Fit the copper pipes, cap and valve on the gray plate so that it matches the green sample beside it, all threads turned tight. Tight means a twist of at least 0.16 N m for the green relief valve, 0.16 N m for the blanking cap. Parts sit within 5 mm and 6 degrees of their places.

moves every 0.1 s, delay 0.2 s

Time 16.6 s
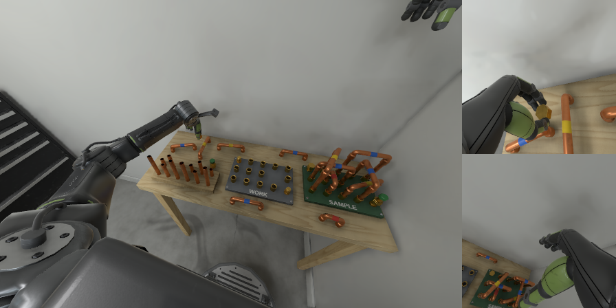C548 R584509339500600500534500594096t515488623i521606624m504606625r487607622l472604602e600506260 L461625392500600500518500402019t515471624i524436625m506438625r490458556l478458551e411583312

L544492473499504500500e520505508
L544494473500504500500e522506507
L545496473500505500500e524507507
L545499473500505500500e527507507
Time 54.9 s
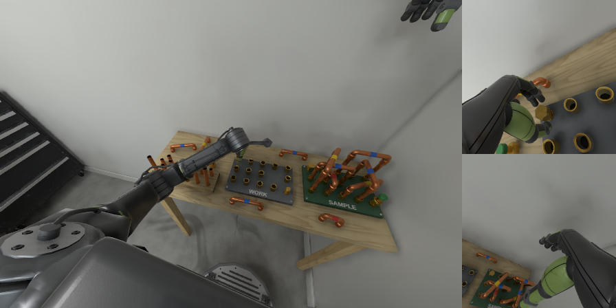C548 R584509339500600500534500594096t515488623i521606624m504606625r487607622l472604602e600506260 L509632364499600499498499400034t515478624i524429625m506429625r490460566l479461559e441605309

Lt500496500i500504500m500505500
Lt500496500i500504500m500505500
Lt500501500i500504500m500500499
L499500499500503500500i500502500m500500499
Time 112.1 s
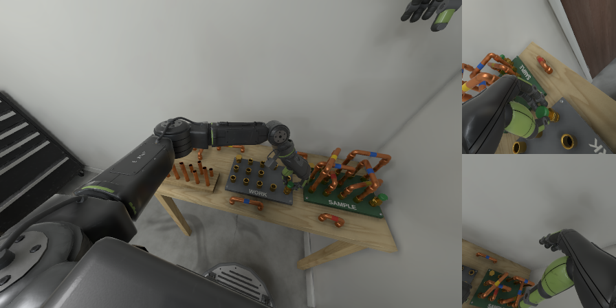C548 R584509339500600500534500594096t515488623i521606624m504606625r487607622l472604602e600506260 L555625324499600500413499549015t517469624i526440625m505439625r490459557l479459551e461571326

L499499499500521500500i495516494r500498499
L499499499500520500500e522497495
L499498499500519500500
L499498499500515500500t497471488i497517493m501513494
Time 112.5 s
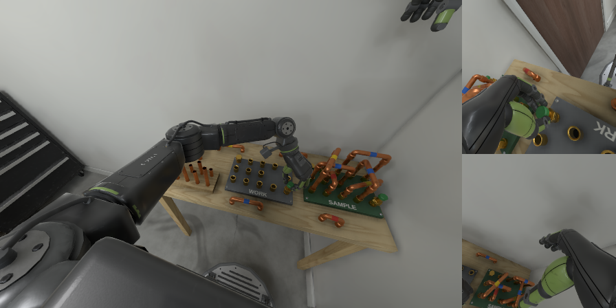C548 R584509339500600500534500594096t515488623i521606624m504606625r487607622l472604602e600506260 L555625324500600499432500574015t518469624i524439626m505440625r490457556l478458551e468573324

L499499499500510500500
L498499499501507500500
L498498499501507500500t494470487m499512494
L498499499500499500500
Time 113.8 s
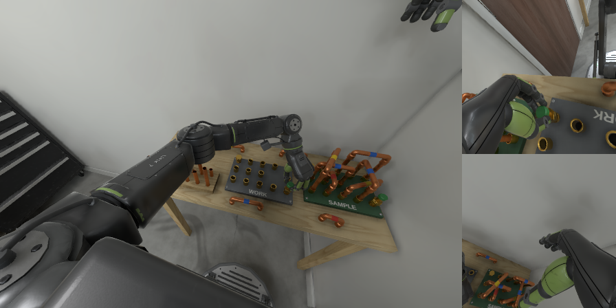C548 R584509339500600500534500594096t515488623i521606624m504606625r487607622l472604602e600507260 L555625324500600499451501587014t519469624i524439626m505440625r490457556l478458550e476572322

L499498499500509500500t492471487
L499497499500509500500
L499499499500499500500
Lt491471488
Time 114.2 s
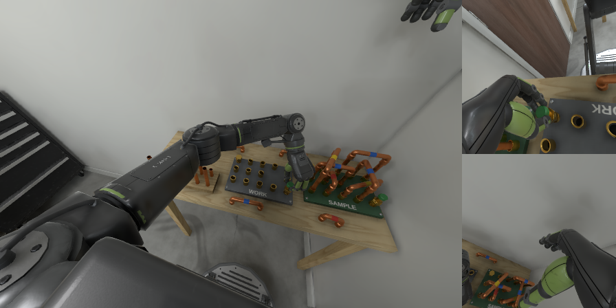C548 R584509339500600500534500594096t515488623i521606624m504606625r487607622l472604602e600507260 L555625324500600499463501593014t519469624i524439626m505440625r490457556l478458550e480571320

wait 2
Lt490471487m501513494
Lt496479492i497513495m501510495
Lt497492498i499504499m500503499
Lt500501500i500499500m499499500
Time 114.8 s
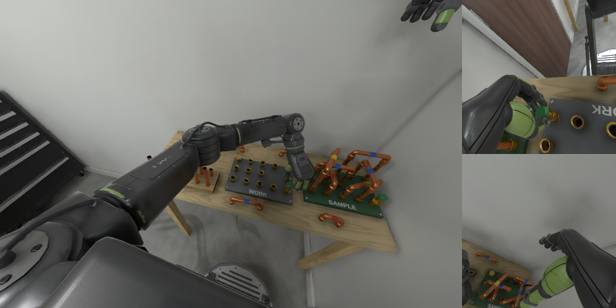C548 R584509339500600500534500594096t515488623i521606624m504606625r487607622l472604602e600507260 L555625324500600499460501592015t518469624i524439626m505440625r490457556l478458550e480571321

Lt499503500i500497500m499497500
L498497499t499505500i500496500m500495500
L498488499t497506500i499492500m501492500r500502504l501502502
L495478500500499500500t497504500i499494500l500502505
L483476503500497500500t497501500i500497499r500502507l500501504
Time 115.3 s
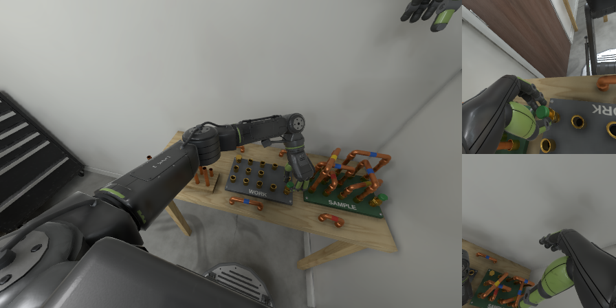C548 R584509339500600500534500594096t515488623i521606624m504606625r487607622l472604602e600507260 L555625324500600499460501592022t519473624i524436626m504437625r490457556l478458550e480571321

L470480506500496500500m501499500r500500504l500501506
L458486510499494499500i500501500r500500502e455496514
L450492512499493499500r500500502l501500504
L447496512499492500500r500500502
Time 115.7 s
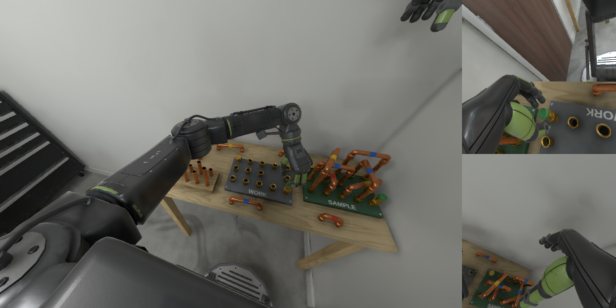C548 R584509339500600500534500594096t515488623i521606624m504606625r487607622l472604602e599507260 L548616326500600499457501590031t515476624i524430625m506430625r490459562l478461556e471568324

L447498512499492500500r500500502
L448501512499493500500r500500502e449501498
L448502512499493500500
L448504512499492500500r500501501
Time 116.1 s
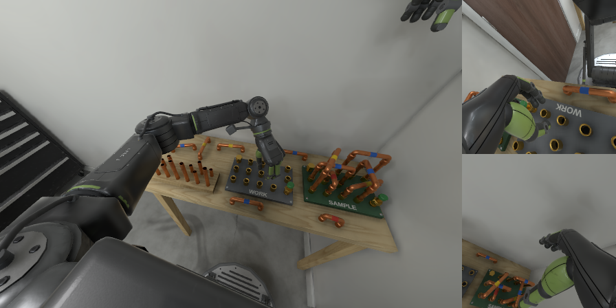C548 R584509339500600500534500594096t515488623i521606624m504606625r487607622l472604602e600507260 L527614331501600498447502585030t515476624i524431626m506430625r490459564l479461560e447569327

L448505512500492500500
L449506512500493500500e459499487
L450508512499493500500e463498486
L454510511499493500500
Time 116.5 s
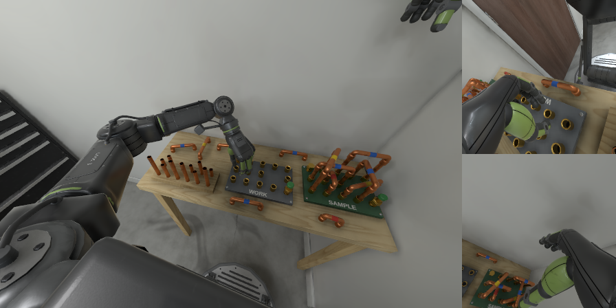C548 R584509339500600500534500594096t515488623i521606624m504606625r487607622l472604602e600507260 L504616337502600498437503578030t515476624i524431626m506430625r490460566l479461560e425570323

L460511510500494500500
L471511507500496501500
L483510504500497501500
L493506501
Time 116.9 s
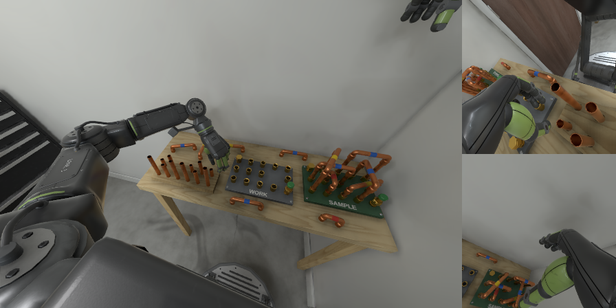C548 R584509339500600500534500594096t515488623i521606624m504606625r487607622l472604602e601507260 L484621342503600497430504571030t515476624i524431626m506430625r490460566l479461560e410569316

L499501499500500500500
hold
hold
hold
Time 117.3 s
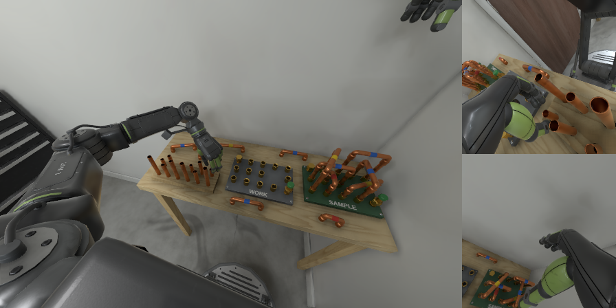C548 R584509339500600500534500594096t515488623i521606624m504606625r487607622l472604602e600507260 L479624343503600497428504569030t515476624i524431626m506430625r490460566l479461560e407570315

L500499499
L500504499t500495500i500505500m500505500
L501513498
L501517497t500495500i500506500m500505500
L501514498t500496500i500506500m500505500
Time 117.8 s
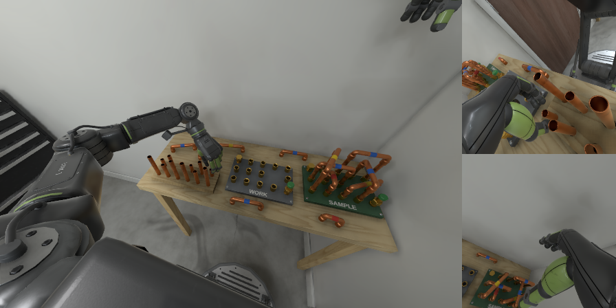C548 R584509339500600500534500594096t515488623i521606624m504606625r487607622l472604602e600507260 L479625343503600497428504569025t515474624i524434626m506433625r490460566l479461560e408571315

L501509499t500496500i500506500m500505500
Lt500496500i500506500m500505500
Lt500496500i500506500m500505500
Lt500498500i500506500m500505500
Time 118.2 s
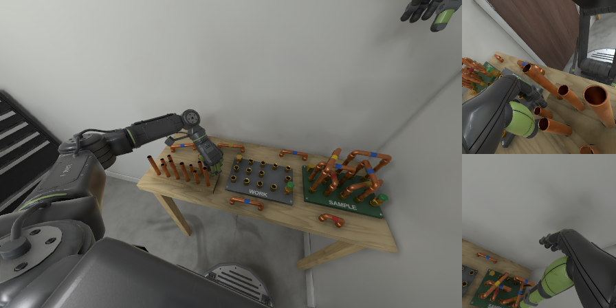C548 R584509339500600500534500594096t515488623i521606624m504606625r487607622l472604602e600507260 L479631343503600497428504569013t515468624i524441626m506439625r490460566l479461560e409573314

Lt500501500i500501499m500505500
Lt500493498i499504498m500502498l500500499
Lt501485495i498506497m500503497r500500497l500500497
hold
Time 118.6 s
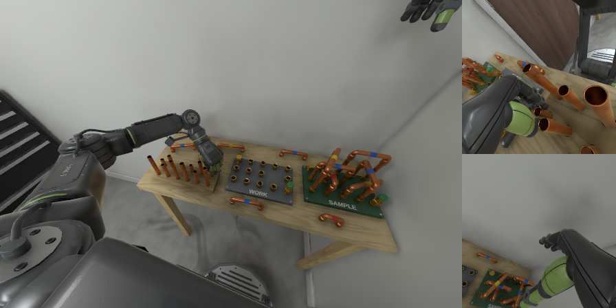C548 R584509339500600500534500594096t515488623i521606624m504606625r487607622l472604602e600507260 L479631343503600497428504569010t515469625i524445626m506444626r490460566l479461560e409573314

Lm500505498r500500497l501500497
Lt502489497r500500497l501499498
Li499507498r500500497l501499498
Lr500500497l500500498
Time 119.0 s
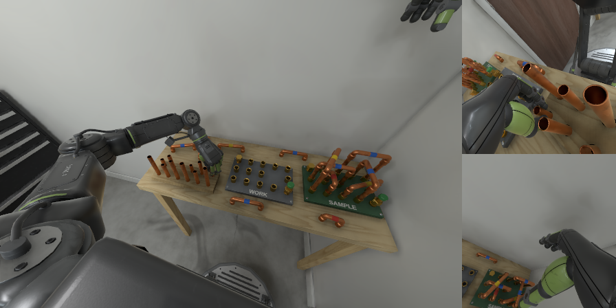C548 R584509339500600500534500594096t515488623i521606624m504606625r487607622l472604602e600507260 L479631343503600497428504569008t515466624i524444625m507442625r490460563l479460556e409573314

hold
Lr500499497l500500498
hold
L501498498
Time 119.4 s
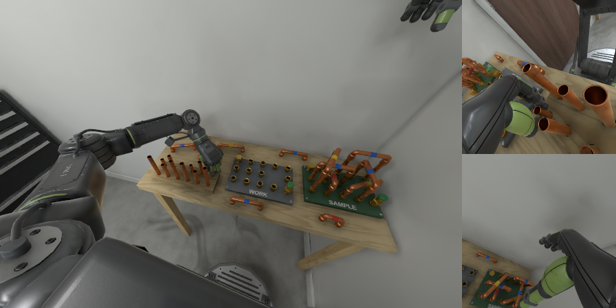C548 R584509339500600500534500594096t515488623i521606624m504606625r487607622l472604602e600507260 L479631343503600497428504569008t515466624i524445626m507443625r490460559l479460554e409573314

Lt502488497r499499498l500499498
hold
hold
L501487499r500498499l500499499
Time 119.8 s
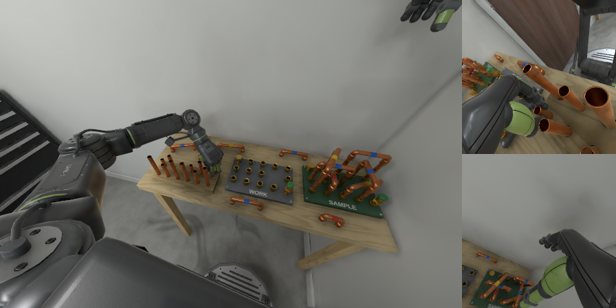C548 R584509339500600500534500594096t515488623i521606624m504606625r487607622l472604602e600507260 L479631342503600497428504569008t515466624i524445626m507443625r490459557l479459552e409573314

L503476498500499500500e499488503
L512473496500495500500
L523477493500491500500
L535482491500487500500
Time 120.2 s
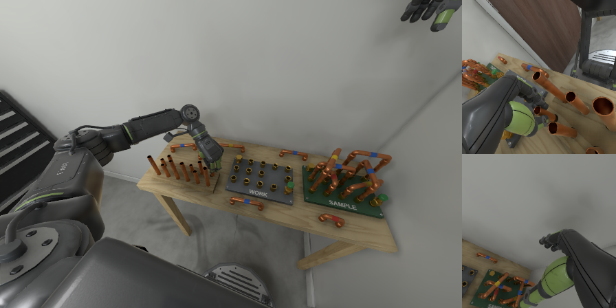C548 R584509339500600500534500594096t515488623i521606624m504606625r487607622l472604602e600506260 L482623342503600497426504567007t515466624i525445626m507443625r490457555l478458550e408570315

L543487490500483500500
L546491489500481500500
L545494488500482500500t502486495i498508497m499507497
L542498488500483500500t502484494m499507496e518499509
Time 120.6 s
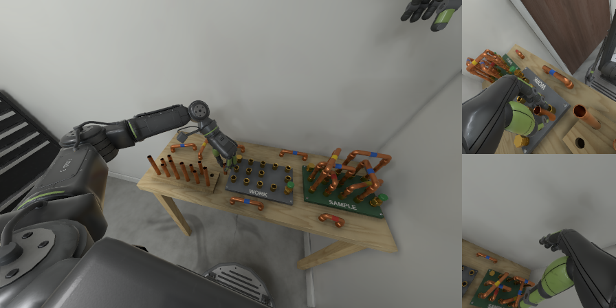C548 R584509339500600500534500594096t515488623i521606624m504606625r487607622l472604602e600506260 L496618339503600497414504550007t515466624i525445626m507443625r490457555l478458550e411569317

L538502490500484500500t502483494i497509496m499508496e517499508
L527507493500489499500e513503505
L515510495501494499500
L505507498501497500500m500507497
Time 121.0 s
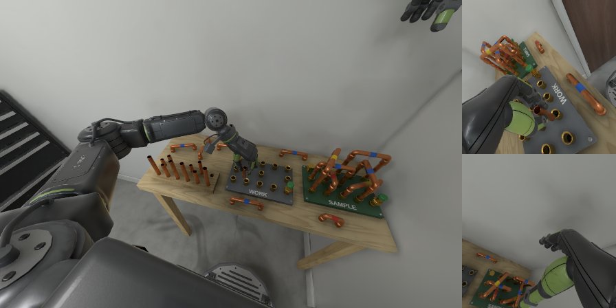C548 R584509339500600500534500594096t515488623i521606624m504606625r487607622l472604602e600507260 L515619335503600498404503527007t515465624i524444626m506443625r490457555l478458550e420570321

L501502499500499500500
hold
hold
L499499499
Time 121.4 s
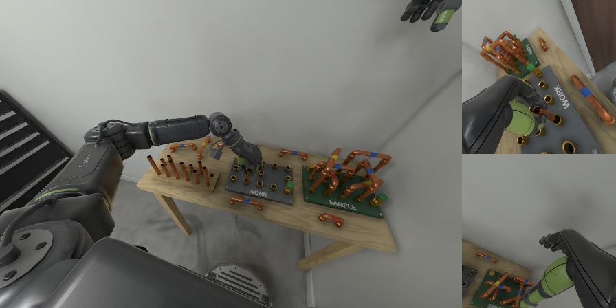C548 R584509339500600500534500594096t515488623i521606624m504606625r487607622l472604602e600507260 L517621334503600498403503524007t515465624i524444626m506443625r490457555l478458550e421570321

hold
L499499499
hold
L499499499
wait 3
L499500498
L497501497
L497502497
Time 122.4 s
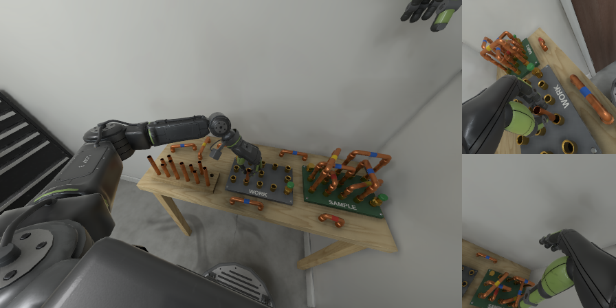C548 R584509339500600500534500594096t515488623i521606624m504606625r487607622l472604602e600507260 L516621334503600498403503525007t515465624i524444626m506443625r490457555l478458550e420570321

L498503498499500500500
L499504499
L500505499
L500505499
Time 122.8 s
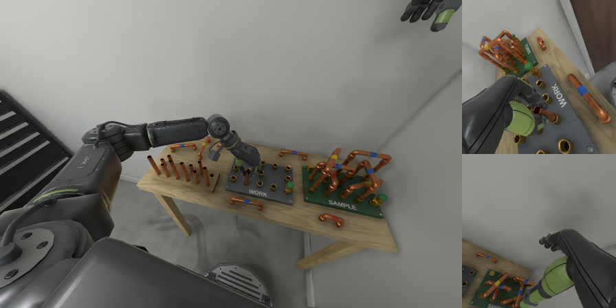C548 R584509339500600500534500594096t515488623i521606624m504606625r487607622l472604602e600507260 L515623334503600497403503524007t515465624i524444626m506443625r490457555l478458550e419571321

L500504499
L500504499
L500505499
L500505499
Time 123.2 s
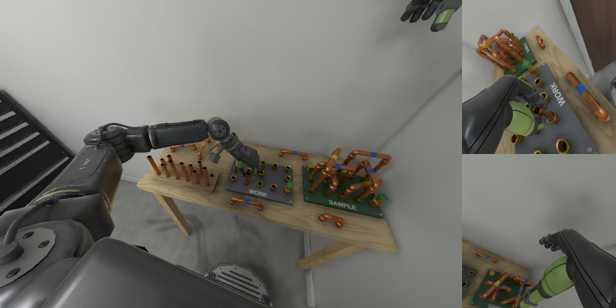C548 R584509339500600500534500594096t515488623i521606624m504606625r487607622l472604602e600507260 L515626334503600497403504524007t515465624i524444626m506443625r490457555l478458550e420573320

L500504499
L500504499
L499504499
L499503499
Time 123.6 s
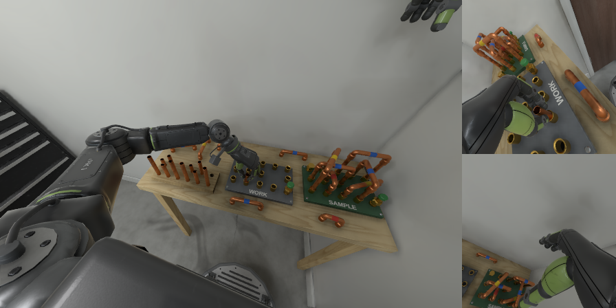C548 R584509339500600500534500594096t515488623i521606624m504606625r487607622l472604602e600507260 L515628334503600497403503524007t515465624i524444626m506443625r490457555l478458550e420574320

hold
Lt501484495i498509497
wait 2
Lt500492497i499505498m500504498
Lt501500500i500500499m500501500
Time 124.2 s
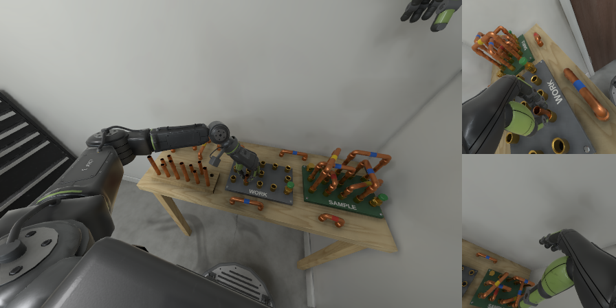C548 R584509339500600500534500594096t515488623i521606624m504606625r487607622l472604602e600507260 L515629334503600497403504524007t515465624i524444626m506443625r490457555l478458550e420574320

Lt500502500i500498500m500498500
L500498498t500504500i500496500m500495500
L500489498t500510500i500487500m500488500r500501502l500501501
L498478499500499500500t500510500i500487500m500488500r500502506l501502505
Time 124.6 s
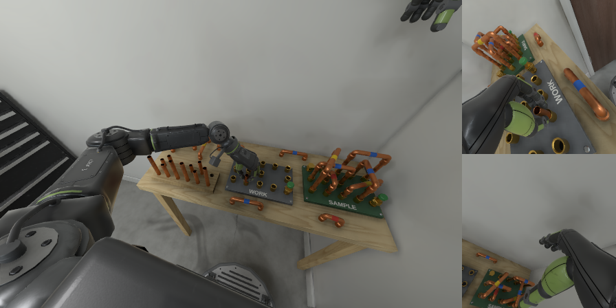C548 R584509339500600500534500594096t515488623i521606624m504606625r487607622l472604602e600507260 L515629334503600497403504524011t515468624i524442626m506442625r490457555l478458550e420574320

L492474501500498500500t500505500i500492500m500493500r500501504l500501504
L484476503499496501500m500499500r500503504l500500504
L472478507497493501500t500499500r500502504l501501504e477486492
L460481510495490501500l501501504e470486487
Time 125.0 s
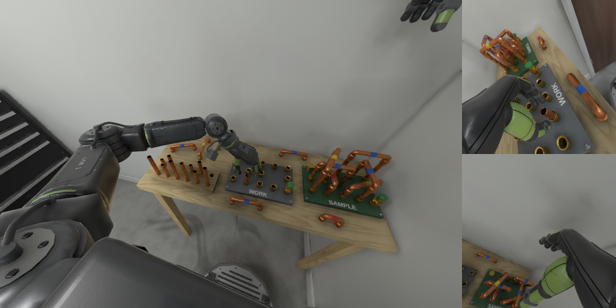C548 R584509339500600500534500594096t515488623i521606624m504606625r487607622l472604602e600507260 L513621334503600497403503522032t515477624i524430626m506430625r490459560l478460555e418571320

L454485511494488500500l501501503e466489482
L453487511494488500500r500500502
L453489511494488500500r500499501
L453492511493488500500r500499501
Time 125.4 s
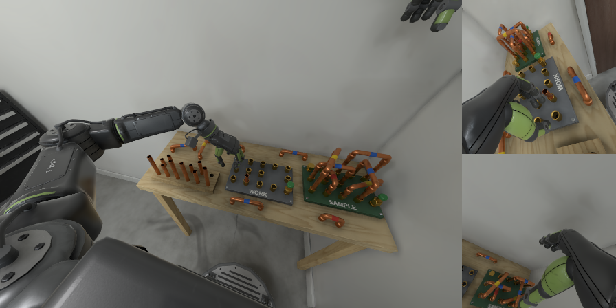C548 R584509339500600500534500594096t515488623i521606624m504606625r487607622l472604602e600506260 L493612339503599489400504504030t515476624i524430626m506431625r490461565l479461559e402564312

L452495512493488500500r500499501
L452499512494487500500
L454505511495488500500
L458512510495489500500
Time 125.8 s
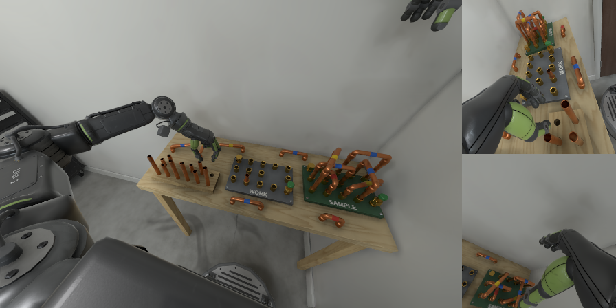C548 R584509339500600500534500594096t515488623i521606624m504606625r487607622l472604602e600506260 L472610345507598480401504484030t515476624i524430626m506431625r490460566l479461559e390562301

L469520507496492500500
L482525504498495500500
L492523501499498500500e501502501
L498517500
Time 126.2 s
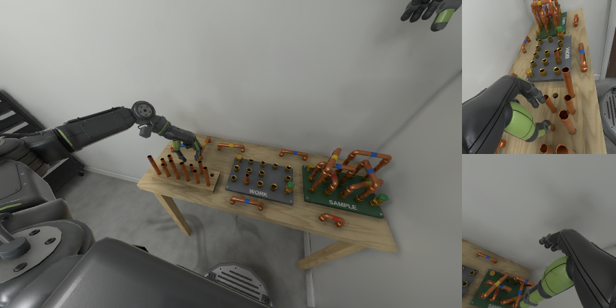C548 R584509340500600500534500594096t515488623i521606624m504606625r487607622l472604602e601506260 L459617348510596476404503472030t515476624i524430626m506431625r490460566l479461559e386562296

L501508500
L501503498
hold
hold
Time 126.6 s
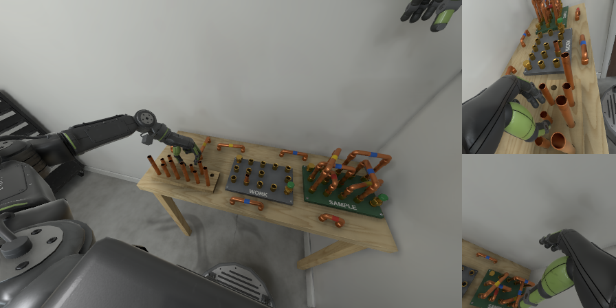C548 R584509340500600500534500594096t515488623i521606624m504606625r487607622l472604602e601507260 L457624348511596475404503471030t515476624i524430626m506431625r490460566l479461559e386563296

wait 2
L502498499
L503498498
L502498498
hold
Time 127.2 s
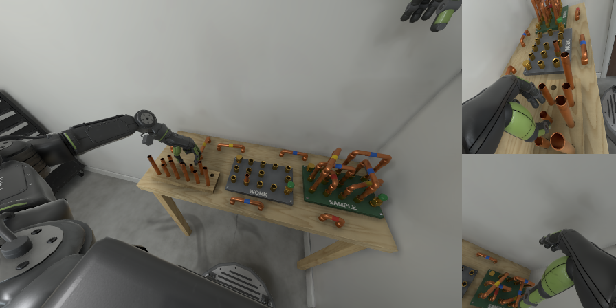C548 R584509340500600500534500594096t515488623i521606624m504606625r487607622l472604602e601507260 L457624348511596475404503471030t515476624i524430626m506431625r490460566l479461559e386563296

hold
L500507500t500495500i500506500m500504500
L500516501
L501516500t500495500i500506500m500505500
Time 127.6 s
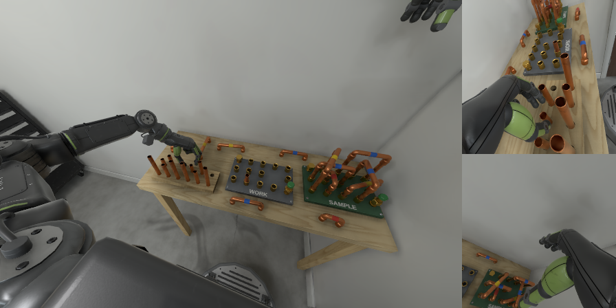C548 R584509340500600500534500594096t515488623i521606624m504606625r487607622l472604602e601507260 L458624348511596476404503471030t515476624i524431626m506431625r490460566l479461559e386563296

L501512499t500496500i500506500m500505500
Lt500496500i500506500m500505500
Lt500496500i500506500m500505500
Lt500496500i500506500m500505500
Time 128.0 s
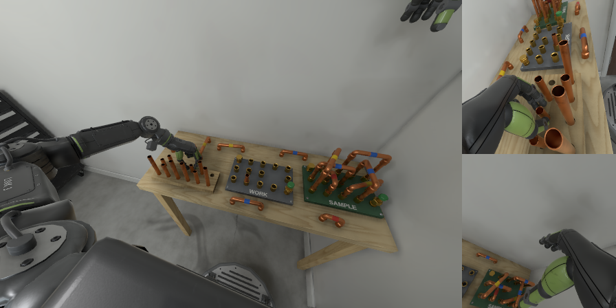C548 R584509340500600500534500594096t515488623i521606624m504606625r487607622l472604602e601507260 L458631348511596475404503472016t515469624i524439626m506438625r490460566l479461559e387565297

L500499499t500496500i500506500m500505500
Lt500498499i499502499m500500499
Lt500492497i498504498m500502498r500500499l500500499
Lt501485495i498506497m500505497r500500497l500500497
